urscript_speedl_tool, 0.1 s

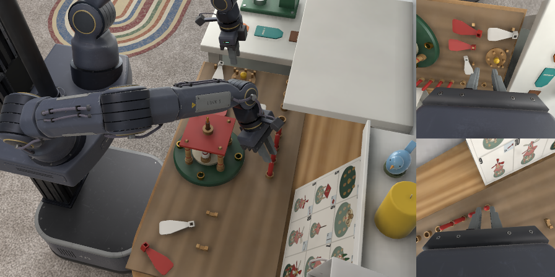R 142 990 664, 39 90 -19, -57 7 -82, 19. L 59 950 1009, 14 99 -3, 25 0 97, 28. Base. Camera 1106, -2 81 59, 100 3 0

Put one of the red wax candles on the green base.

speedl(in_tool([0.002, 0.000, 0.006, 0.01, -0.03, -0.04]), a=5) # right
rq_move(211) # right
speedl(in_tool([0.000, 0.000, 0.000, 0.00, 0.00, 0.00]), a=5) # left
rq_move(191) # left
set_base([0.000, 0.000, 0.00])
